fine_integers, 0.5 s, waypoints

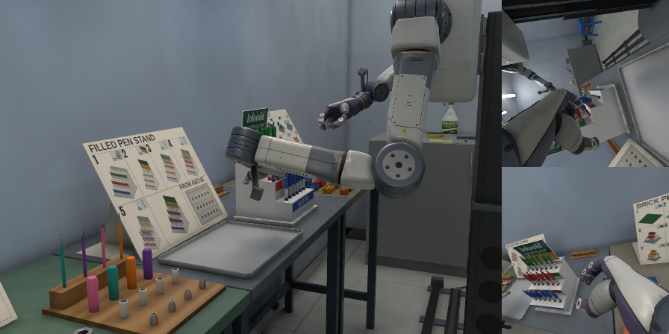R 390 -250 1072, 5 82 -57, 99 -11 -8, 30, tips 15 24 124, 24 69 126, 7 69 125, -10 40 66, -22 39 60. L 434 232 970, 62 -60 -50, 70 71 1, 39, tips 15 -9 125, 15 -84 125, 7 -44 74, -10 -40 66, -21 -39 60. Base. Camera -65 1373 1221, 41 -89 -17, -91 -42 -1
38952,-24951,107215,-17518,-15042,-8425,3027,1514,2400,12392,2362,6928,12552,658,6927,12507,-1014,4021,6621,-2163,3872,5990,43424,23199,97021,8109,19706,-4596,3942,1473,-937,12469,1511,-8408,12507,665,-4350,7437,-962,-4008,6585,-2095,-3916,5962,0,0,0

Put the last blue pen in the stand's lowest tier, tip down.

38950,-24974,107198,-17516,-15038,-8425,3096,1507,2322,12479,2365,6932,12550,657,6932,12504,-1017,4029,6594,-2140,3865,5989,43535,23433,97094,8109,19715,-4571,3937,1478,-930,12470,1511,-8414,12586,664,-4347,7443,-964,-4010,6516,-2154,-3922,5889,2,-6,0
